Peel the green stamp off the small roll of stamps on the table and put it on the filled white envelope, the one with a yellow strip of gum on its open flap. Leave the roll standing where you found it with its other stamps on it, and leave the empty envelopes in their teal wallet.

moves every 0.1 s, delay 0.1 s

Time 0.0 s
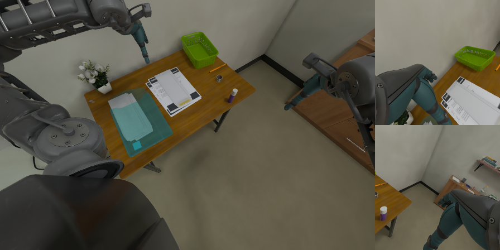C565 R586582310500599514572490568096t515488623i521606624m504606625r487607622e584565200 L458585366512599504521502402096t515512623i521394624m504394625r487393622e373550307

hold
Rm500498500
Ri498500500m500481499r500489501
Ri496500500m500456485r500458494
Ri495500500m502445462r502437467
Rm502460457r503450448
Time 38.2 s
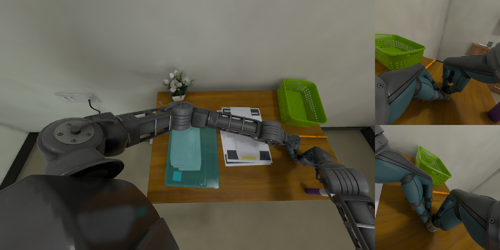C565 R629646275506600507567491573000t512538625i518547624m506544573r490540565e592583165 L621644278541571443419500441000t517458626i519446627m506455563r490457556e492613311

L497500498t499488496i500514495
L497499497t499486495i498514494
L497500500t501487496i501511496m500500501
L496501500r500500501
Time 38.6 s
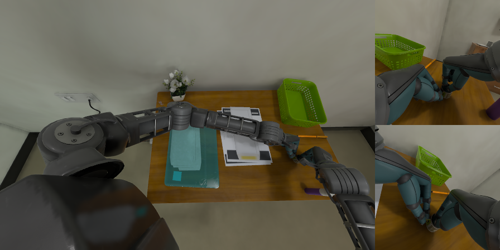C565 R629646275506600507567491573000t512538625i518546624m506544573r490540565e592583165 L620644278541571443419500441000t514459626i517447626m506455563r490457556e491613311

L495501499
L495500499
L495500499
L495500499m500501501
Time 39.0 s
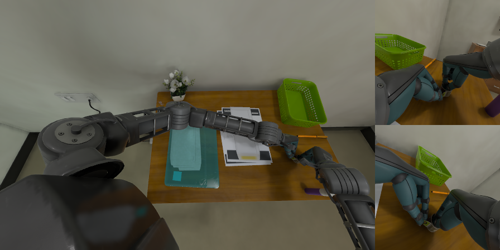C565 R629646275506600507567491573000t513538625i518547624m506544573r490540565e592583165 L618644277541571443419500441000t514459626i517447626m506455564r490457557e489614312

L494501499
L494501499
L493500499
L494500499
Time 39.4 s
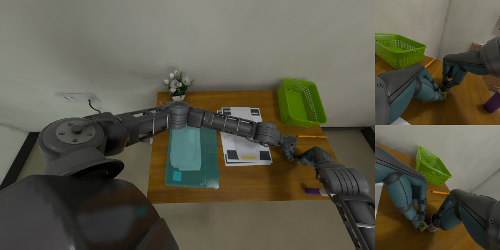C565 R629646275506600507567491573000t513538625i518547624m506544573r490540565e592583165 L616644277541571443419500441000t514459626i517447626m506456565r490457557e488615313

L494500500
hold
hold
hold
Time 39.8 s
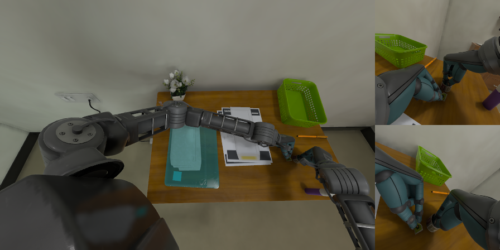C565 R629646275506600507567491573000t513538625i518547624m506544573r490540565e592583165 L615644277541571443419500441000t513459626i517447626m506456565r490457557e486615314

hold
hold
hold
hold
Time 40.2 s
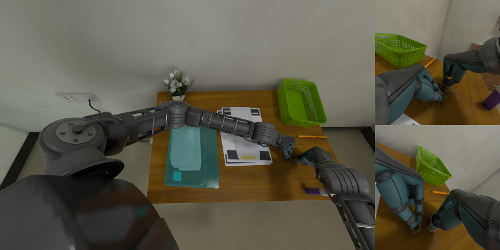C565 R629646275506600507567491573000t513538625i518547624m506544573r490540565e592583165 L615644277541571443419500441000t513459626i517447626m506456565r490457557e486615314

hold
hold
hold
hold
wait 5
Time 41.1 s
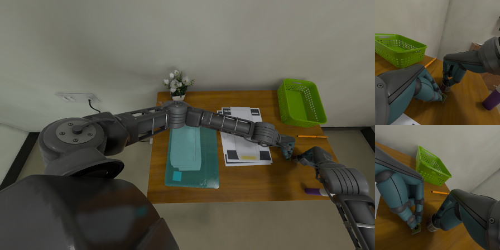C565 R629646275506600507567491573000t513538625i518547624m506544573r490540565e592583165 L615644277541571443419500441000t513459625i517447626m506456565r490457557e486615314

hold
hold
hold
hold
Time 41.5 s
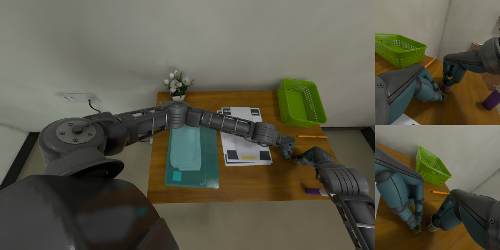C565 R629646275506600507567491573000t513538625i518547624m506544573r490540565e592583165 L615644277541571443419500441000t513459625i517447626m506456565r490457557e486615314

hold
hold
hold
Li501513495
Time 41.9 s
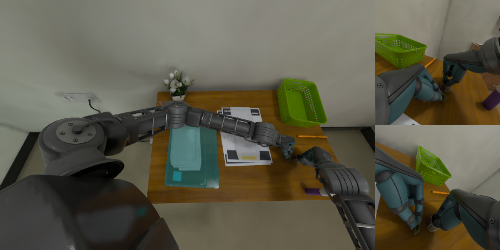C565 R629646275506600507567491573000t513538625i518547624m506544573r490540565e592583165 L615644277541571443419500441000t513459625i517447626m506456565r490457557e486615314

Li501512496
hold
hold
hold
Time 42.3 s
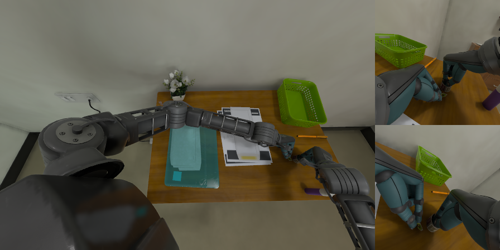C565 R629646275506600507567491573000t513538625i518547624m506544573r490540565e592583165 L615644277541571443419500441000t512460626i516448626m506456565r490457557e486615314

hold
hold
hold
hold
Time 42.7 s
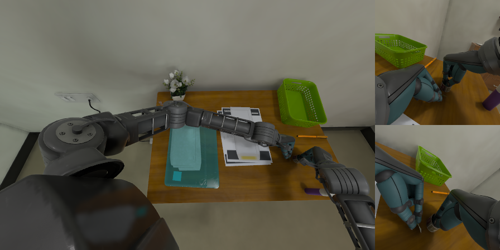C565 R629646275506600507567491573000t513538625i518547624m506544573r490540565e592583165 L615644277541571443419500441000t512460626i517449626m506456565r490457557e486615314

Li502511496
hold
hold
Lt503486496
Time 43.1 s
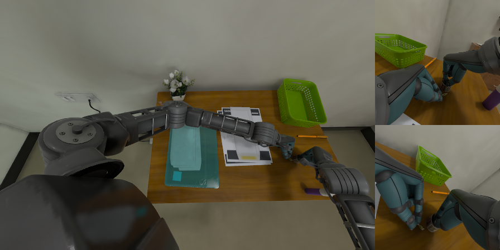C565 R629646275506600507567491573000t513538625i518547624m506544573r490540565e592583165 L615644277541571443419500441000t513460626i517448626m506456565r490457557e486615314

Lt503487496
Lt503485496i502512496m500499499
Lt503487496i501511496
Lt503486496
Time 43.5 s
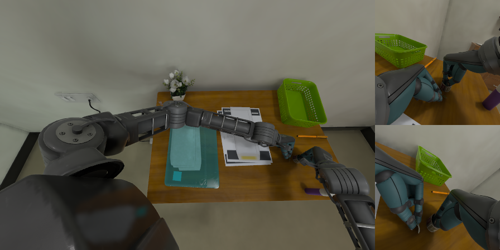C565 R629646275506600507567491573000t513538625i518547624m506544573r490540565e592583165 L615644277541571443419500441000t513460626i517448626m506455564r490457557e486615314

Li502511496
Li502511496
Lt504485496i502509497
hold
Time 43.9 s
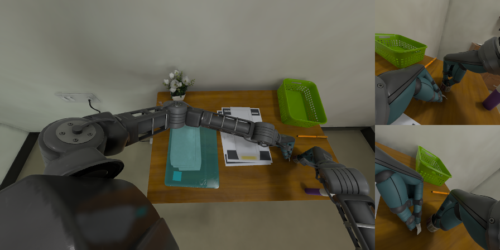C565 R629646275506600507567491573000t513538625i518547624m506544573r490540565e592583165 L615644277541571443419500441000t512461626i517450625m506455564r490457557e486615314

Lt504484496i501510496m500501501
hold
L498499501501501501500
L495498503503502502500
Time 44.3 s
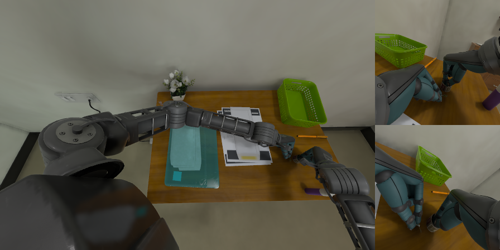C565 R629646275506600507567491573000t513538625i518547624m506544573r490540565e592583165 L615644277541571443419500441000t511460626i517450625m506456564r490457557e486615314

L490497506506503503500
L485496509510504504500
L483494512512506506500
L482492513514507507500e496487514
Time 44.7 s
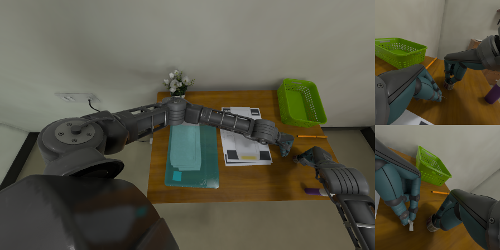C565 R629646275506600507567491573000t513538625i518547624m506544573r490540565e592583165 L609642281533581451415502447000t510459626i517449625m506456565r490457557e485611319

R499505499500501500500 L481492513515507507500t505484495i502513495
R500505499500504500500 L481493512515507508500t506486496i502511496m500500499
R502505500499507500500 L482493512516507508500
R504505502499510500500 L483494511516508508500t506484496i502513495
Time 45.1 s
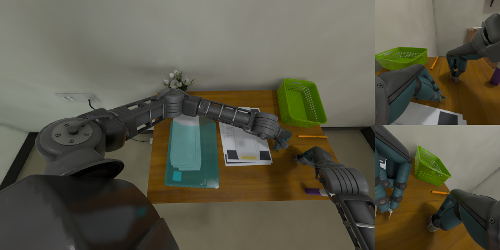C565 R629646275506600507571491570000t512538625i518546624m506544573r490540565e592583166 L601640287520593468410504456000t510459625i517449625m506456564r490457557e484604324

R505505502500514500500 L484494510515508508500t506485496i502512495
R505505502500516500500 L485495510515507508500t506483495i502513495
R506505503500517499500 L486495509515507508500t506485496i502512495
R507505503500518499500 L487496509515507508500t506486496i502511496
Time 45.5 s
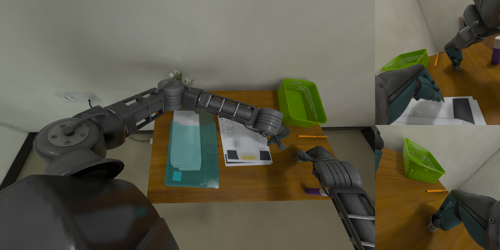C565 R631646277507600505583491556000t512538625i518546624m506544573r490540565e591584172 L594638292508599486406503466000t510459626i517450625m506456564r490457557e484598328

R507505503499518500500 L488496509516507508500
R507505503499518500500 L488497508516508508500t506485496
R506505503500518500500 L489497507515508508500i502511496
R506505503500518500500 L490498506515507507500t506486496
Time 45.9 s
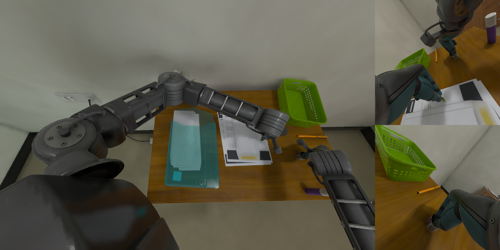C565 R634646278508600503594491533000t512538625i518546624m506544573r490540565e590585180 L589636296496599509403498477000t510459626i517450625m506456564r490457557e486592329

R506505503499518499500 L490499505515507507500m500500501
R506505503499518499500 L490500506515507508500
R506505503500518500500 L491500506516507508500
R506505503500518500500 L491501505516507507500i501510496
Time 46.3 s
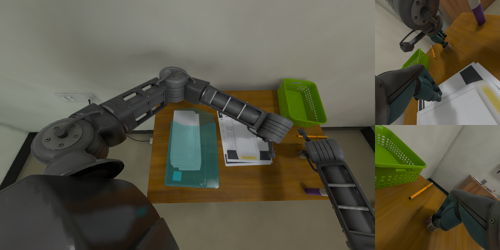C565 R637646280509600501599491508000t512538625i518546624m506544573r490540565e587585190 L584636300487594532401492486000t510459626i518450625m506456564r490457557e489587329

R506505503499517499500 L492501504515508507500e505496497
R505505503499516499500 L491502505515507508500e505495497
R504505502500513500500 L492503504515507508500e508485497
R503505501500510500500 L493503503515507507500e511478496
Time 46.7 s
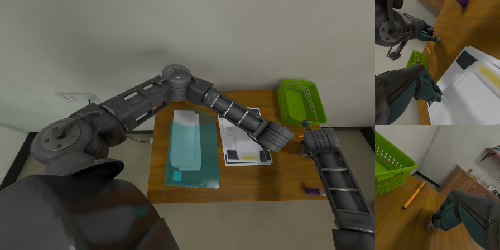C565 R640646282509600499598491482000t512538625i518546624m506544573r490540565e583586200 L580636304482580557402482494000t510459625i518451625m506456565r490457557e492583327

R502505500499507500500 L493504503515507507500e511477495
R501503499 L492505504515507508500e510479494
R500501499 L493505503515507507500e510479493
R500499499500500499500 L494506502514507506500e510480492
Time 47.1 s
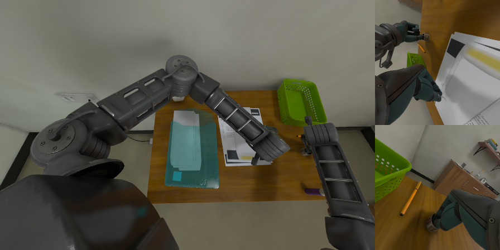C565 R641646282508600498597491476000t513538625i518546624m506544573r490540565e582585203 L577637306481563575404472499000t510459625i518451625m506456565r490457557e496574325

R500496499 L495505502511505506500e509483492
R500493500 L496503502508503504500e508486493
R500494501 L498502501505502503500e506491493
R500496500
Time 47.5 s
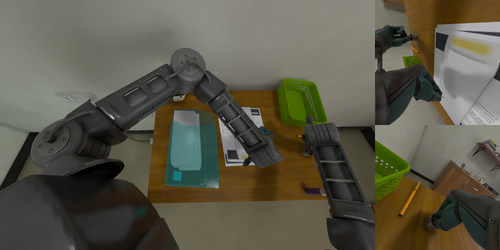C565 R641644282509600498597490476000t513538625i518548624m506544573r490540565e582585203 L576638307482552584406467501000t510459625i518451625m506456565r490457557e500568322

L500501500
L500501500500500500500
hold
Rr500500499 L500500500
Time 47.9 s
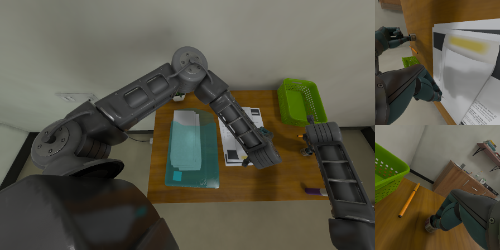C565 R641643282509600498597490476000t513538625i518548624m506544573r490540564e582584202 L576639307482551584406466501000t510459625i518451625m506456565r490457557e500568321

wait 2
Rt502504499
Ri499502501r500500501
hold
Rt502504499i500502500
Rt502504499i500499500
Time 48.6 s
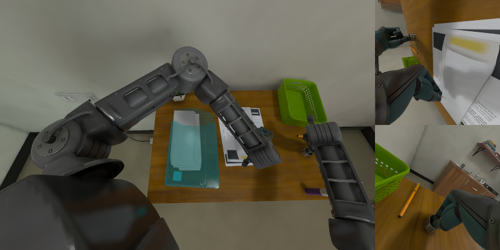C565 R641643282509600498597490476000t513538625i517549625m506544573r490540565e582584202 L576638307482551584406466501000t510459625i518451625m506456565r490457557e500568321

Rm500500499r500500499
Ri500501500
Rt502505498i501497499m500500498r500500498
Rm500500498r500501498
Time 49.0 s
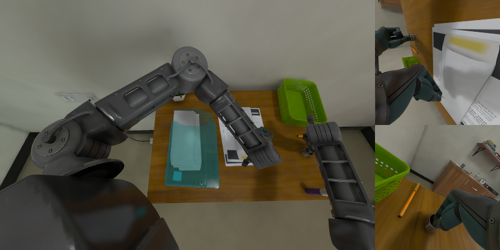C565 R641643282509600498597490476000t513539624i517550625m506544571r490540563e582584202 L576639307482551584406466501000t510459625i518451625m506456565r490457557e500568321

Rm500500498r500501498
R500499500m500500498r500501498 L499501500
R500495500 L498505500
R500490500m500500499 L497508500
R500485500 L497510500
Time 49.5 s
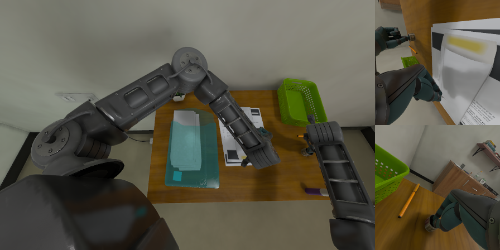C565 R641641282509600498597490476000t513539624i518550625m506544569r490541561e583584202 L575640307482551584406466501000t510459625i518451625m506456565r490457557e500568322

R499481499i500498499 L498510499
R497477498 L500509499
R496476496 L502507498
R494477495 L504505498
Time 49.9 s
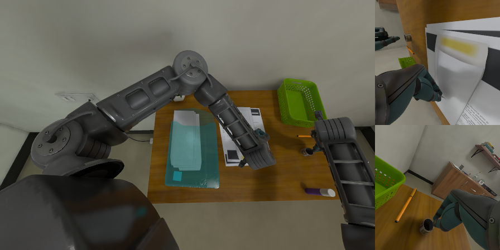C565 R640632281509600498597490476000t513539624i517550625m506544569r490541561e585579200 L575644307482551584406466501000t510459625i518451625m506456565r490457557e500570321

R493482495 L504505498
R493487496 L503504498
R495493496 L502503499
hold
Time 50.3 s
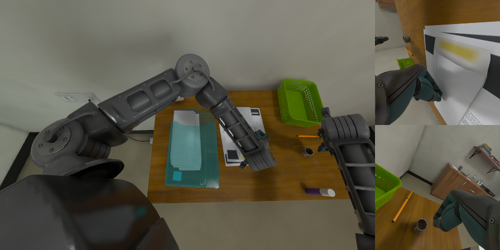C565 R637626279509600498597490476000t513539624i517550625m506544569r490541561e587577196 L576646306482551584406466501000t510459625i518451625m506456565r490457557e501571319

R499499499t502503499i501498499
L500500500
R500500500
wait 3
R501500501
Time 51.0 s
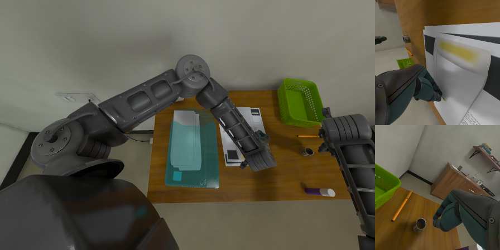C565 R637626278509600498597490476000t513539624i518550625m506544569r490541561e587577196 L576646306482551584406466501000t510459625i518451625m506456565r490457557e502572319

hold
R500500500
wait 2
Rt501500500i500501501 Lt505489498i500507498m500500501r500501502
Rt501492501i499510502m500500503r500499502 L501499499t505499499i499498500m500501505r500501505
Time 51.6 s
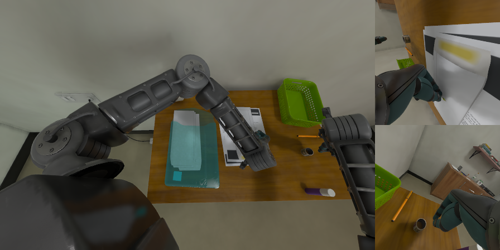C565 R637626279509600498597490476000t513539624i518551625m506544569r490541561e587577196 L576646306482551584406466501000t510459625i518451625m506456565r490457557e502572319

Rt501485501i498518501m500500505r500499505 Lt505508499i498490500r500503507
Rt501485500i498516499m500500505 L502499498t506509499i498489500m500501508r500502507
Rt500491500 L503499498t505510499i498489500
Ri499505499 L503498497t501505499i499495500m500500502
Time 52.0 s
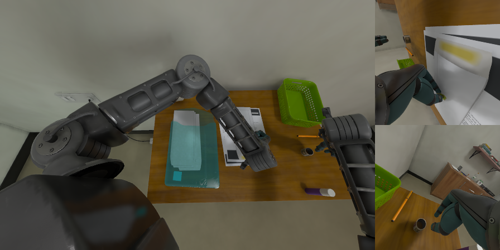C565 R637626279509600498597490476015t515525624i516567626m506544574r490540566e587577196 L577645306482551584406466501001t515465624i516441625m506457572r490460565e502571319

Ri499502500 L503498497t500502500m500500501
L503497497
Rt500501500 L502496497m500500501
L501495498t500499500
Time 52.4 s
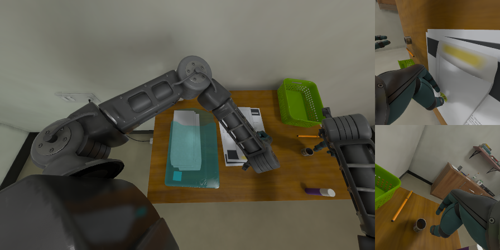C565 R637626279509600498597490476019t514523624i515570626m506544574r490540566e587577196 L578644304482551584406466501006t515469624i515438625m506457574r490460566e503571318

hold
hold
L500500500
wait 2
L498500502
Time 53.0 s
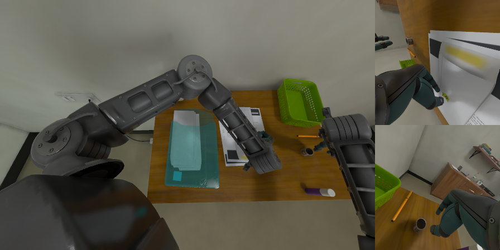C565 R637626279509600498597490476018t514524624i515570626m506544574r490540566e587577196 L578643304482551584406466501006t515468624i515438625m506457574r490460566e503571318

L495500506
L492500509
L490500511
L491502510
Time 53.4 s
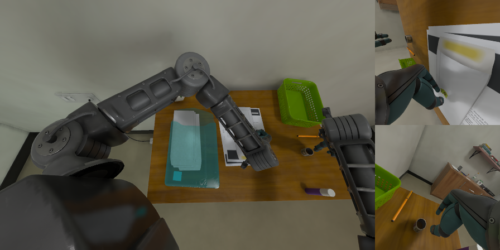C565 R637626279509600498597490476018t514524624i515570626m506544574r490540566e587577196 L575643308482551584406466501006t515468624i515438625m506457574r490460566e500570321

L494503507
L497504503
L499504501
hold
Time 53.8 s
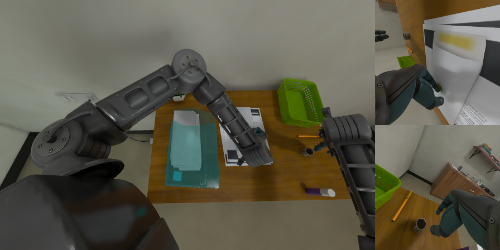C565 R637626278509600498597490476018t514524624i515570626m506544574r490540566e587577196 L573645309482551584406466501006t515468624i515438625m506457574r490460566e499570322

L501501500
hold
L500500500
hold
L500501500
L500503500
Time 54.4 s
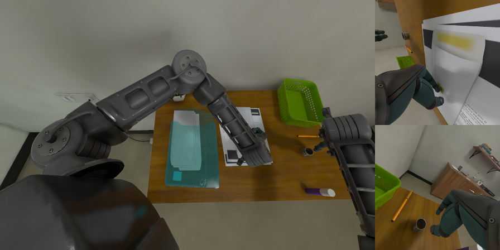C565 R637626279509600498597490476018t514524624i515570626m506544574r490540566e587577196 L574645309482551584406466501006t515468624i515438625m506457574r490460566e499570322

L500504500
L500504500
L500505500
L499505499i500499501
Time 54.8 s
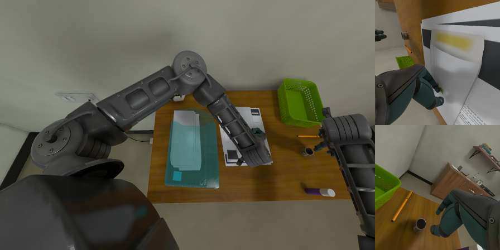C565 R637626279509600498597490476018t514524624i515570626m506544574r490540566e587577196 L574646309482551584406466501005t515468624i516440625m506457574r490460566e499571322

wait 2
Li500496501
hold
Li499495501
hold
L499500499500500500500i499494501
hold
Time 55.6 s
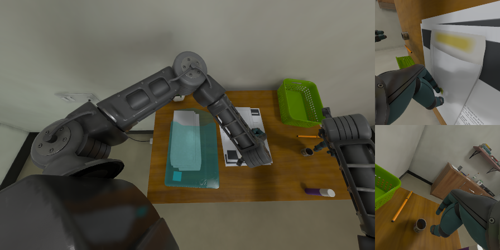C565 R637626279509600498597490476018t514524624i515570626m506544574r490540566e587577196 L574646309483551584406467501005t515468624i516440625m506457574r490460566e499571321

L499500500i499494501
R500500500 L500498500499500501500
L502494500
L505493499i500498501
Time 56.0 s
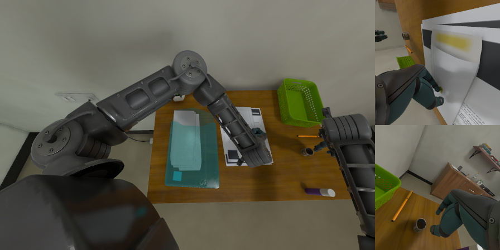C565 R637626279509600498597490476018t514524624i515570626m506544574r490540566e587577196 L574645309482551584406466501007t515468624i515435626m506457574r490460566e499570322

L507493498i500502500
L505496498i501503499
Li501503499
hold
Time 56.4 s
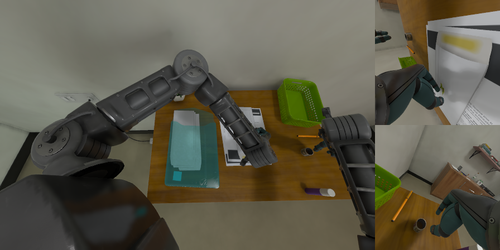C565 R637626279509600498597490476018t514524624i515570626m506544574r490540566e587577196 L576643309482551584406466501006t515468624i516438625m506457574r490460566e500569321

Li500501500
hold
L498501501
L494502502
L491503504
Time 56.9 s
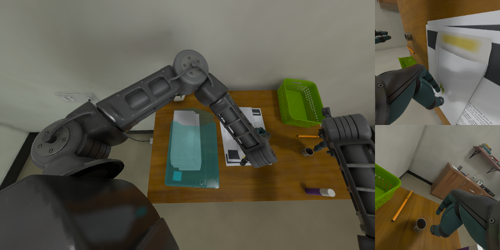C565 R637626279509600498597490476018t514524624i515570626m506544574r490540566e587577196 L575644309482551584406466501005t515468624i516438625m506457574r490460566e500569322

L491504504
L493503502
L494503501
L495502501
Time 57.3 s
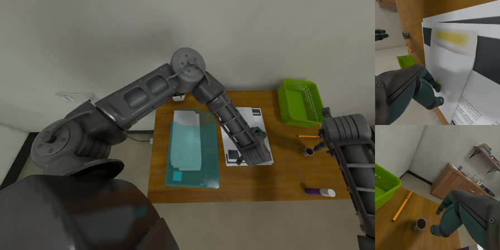C565 R637626279509600498597490476018t514524624i515570626m506544574r490540566e587577196 L572645310483551584406466501005t515468624i516438625m506457574r490460566e498569323

L497502501
hold
hold
hold
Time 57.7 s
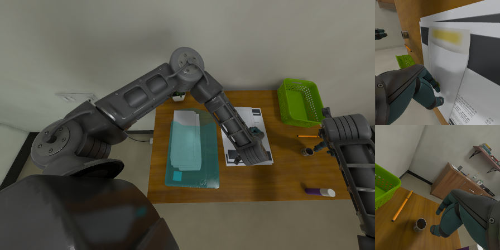C565 R637626279509600498597490476018t514524624i515570626m506544574r490540566e587577196 L571645310482551584406466501005t515468624i516438625m506457574r490460566e498569324

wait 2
L500501500
L500502500
L500503500
L500503500
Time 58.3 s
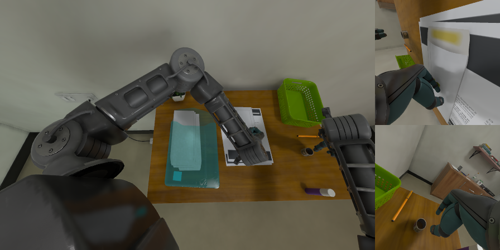C565 R637626279509600498597490476018t514524624i515570626m506544574r490540566e587577196 L571646310483551584406466501005t515468624i516439625m506457574r490460566e498570324

L500503500
L499503500
Li499498501
Li499497501
hold
Li499496501
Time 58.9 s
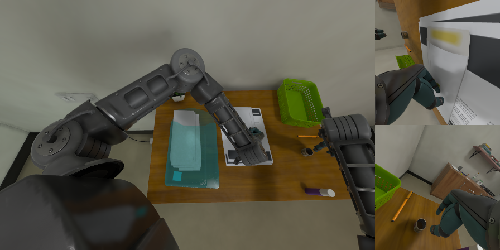C565 R637626279509600498597490476018t514524624i515570626m506544574r490540566e587577196 L571646310483551584406466501004t515468624i516440625m506457574r490460566e498570323

L499500500500500500500
hold
L500499501500500501500i499496500
L500495500
L500490499
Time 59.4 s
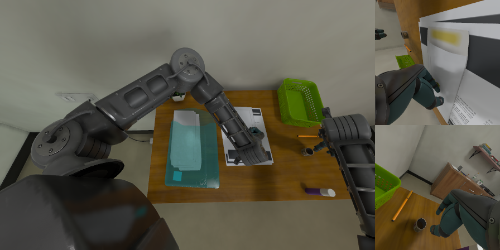C565 R637626279509600498597490476018t514524624i515570626m506544574r490540566e587577196 L571645310482551584406466501006t515468624i515437625m506457574r490460566e498569323

R499500500 L499488497i500500501
L500488496i500502500
L500492497
L500496498
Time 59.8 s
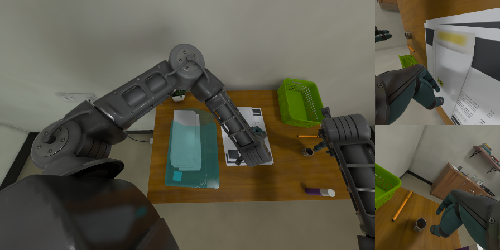C565 R637626279509600498597490476018t514524624i515570626m506544574r490540566e587577196 L571641309482551584406466501006t515468624i515438626m506457574r490460566e498567324

hold
R500500500
hold
L503501499
L506501498
